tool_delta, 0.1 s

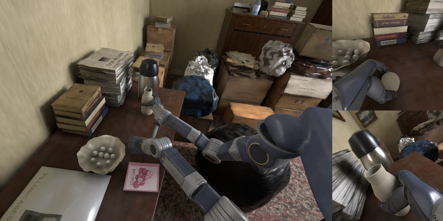R -67 598 836, -78 39 49, 54 0 84, 56, tips 16 12 124, 21 81 125, 4 86 125, -12 87 122, -28 86 109. L -67 652 546, 7 81 58, 99 0 -13, 51, tips 16 -13 125, 24 -80 125, 6 -79 125, -10 -43 56, -22 -42 51. Camera 676, 6 62 78, 99 -10 0

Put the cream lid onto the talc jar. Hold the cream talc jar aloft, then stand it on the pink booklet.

R500500500500500500485t501544487i499477496m500486498r500494500l501498500 L500500500500500500485t504456486i497524495m500523493r500500500l500500500
